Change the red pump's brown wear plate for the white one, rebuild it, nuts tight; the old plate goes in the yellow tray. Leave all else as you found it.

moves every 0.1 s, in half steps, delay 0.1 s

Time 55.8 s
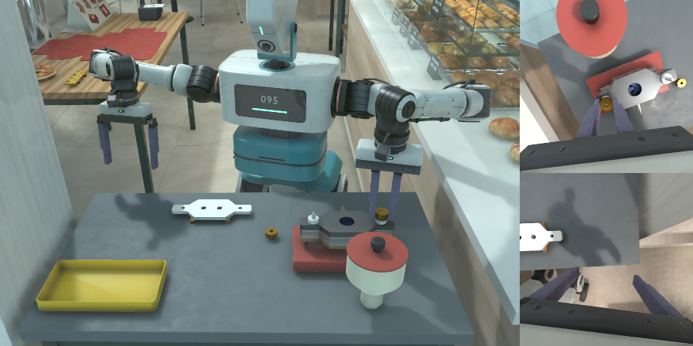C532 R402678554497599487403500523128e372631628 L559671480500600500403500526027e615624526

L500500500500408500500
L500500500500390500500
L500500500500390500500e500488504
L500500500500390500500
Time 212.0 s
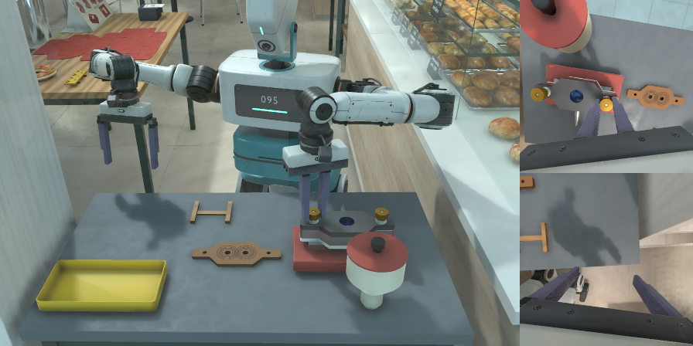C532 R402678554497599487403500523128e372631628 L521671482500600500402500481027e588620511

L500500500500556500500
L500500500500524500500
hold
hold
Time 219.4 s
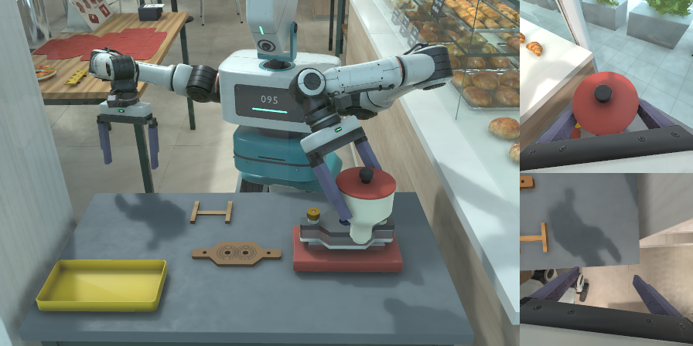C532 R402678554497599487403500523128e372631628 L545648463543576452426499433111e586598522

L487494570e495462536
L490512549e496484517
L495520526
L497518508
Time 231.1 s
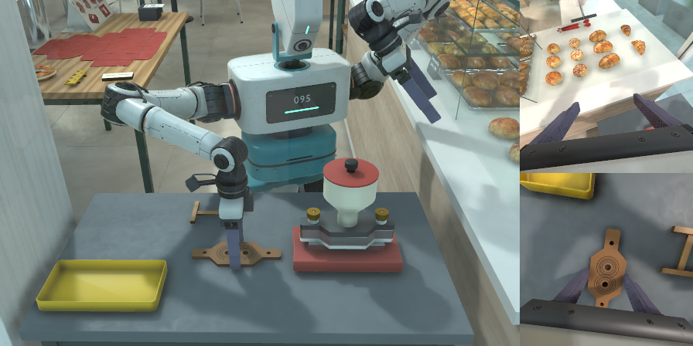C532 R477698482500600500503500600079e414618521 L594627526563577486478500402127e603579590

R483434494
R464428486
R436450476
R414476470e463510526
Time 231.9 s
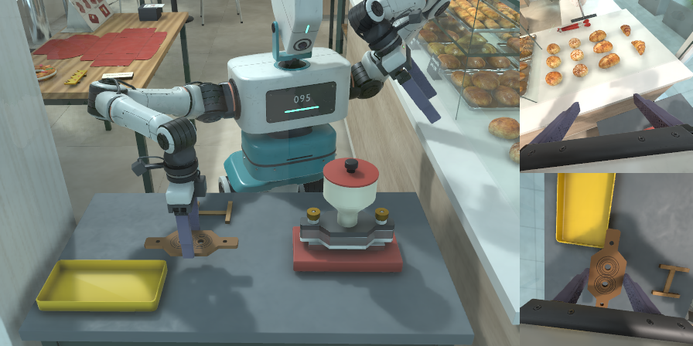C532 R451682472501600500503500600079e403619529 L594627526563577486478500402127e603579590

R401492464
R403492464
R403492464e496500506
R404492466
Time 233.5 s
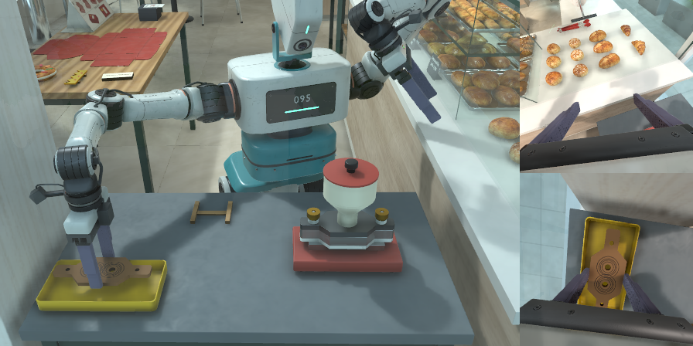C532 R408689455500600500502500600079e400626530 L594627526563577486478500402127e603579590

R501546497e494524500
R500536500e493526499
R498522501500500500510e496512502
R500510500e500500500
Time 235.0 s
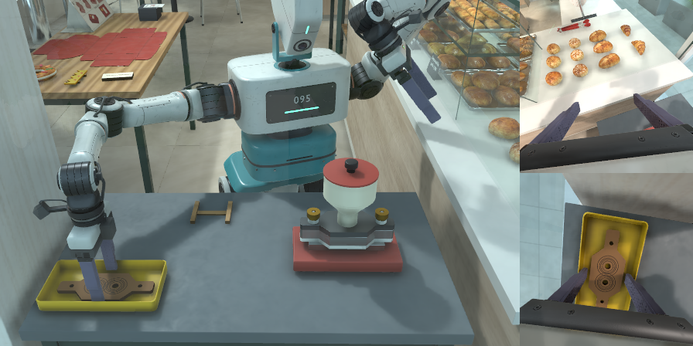C532 R408693455501600500502500600089e399630530 L594627526563577486478500402127e603579590

R500418500
R500432500
R500452500
R500472500
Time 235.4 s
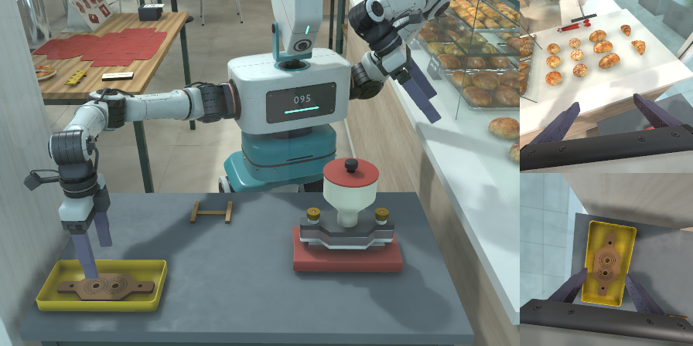C532 R408675455501600500502500600089e402623528 L594627526563577486478500402127e603579590

R500486500
hold
hold
R500502500
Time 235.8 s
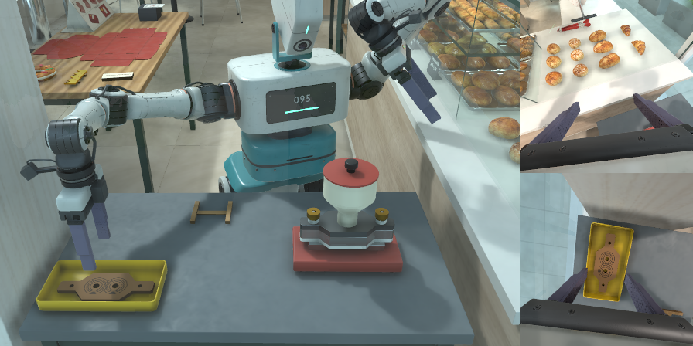C532 R408672455500600500502500600089e403623528 L594627526563577486478500402127e603579590

hold
hold
hold
hold
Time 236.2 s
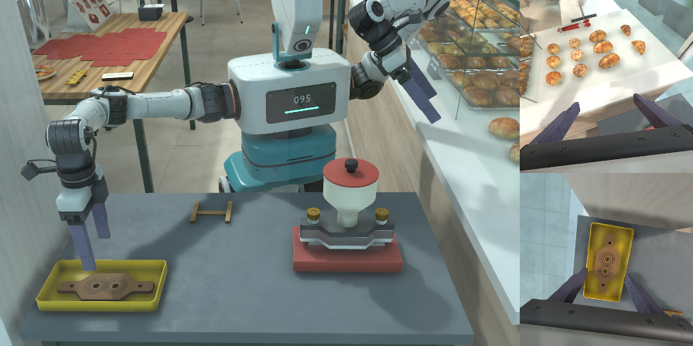C532 R408672455500600500502500600089e403623528 L594627526563577486478500402127e603579590

hold
hold
hold
hold
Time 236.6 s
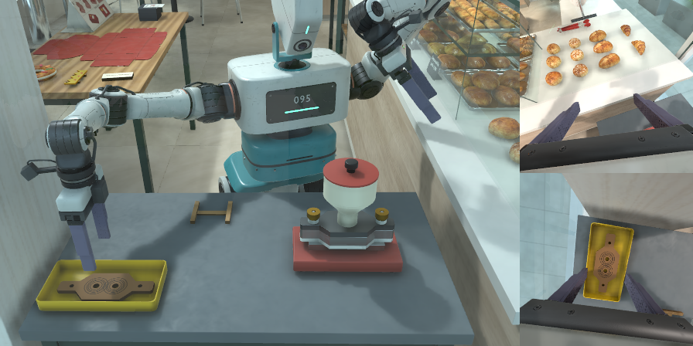C532 R408672455500600500502500600089e403623528 L594627526563577486478500402127e603579590

done
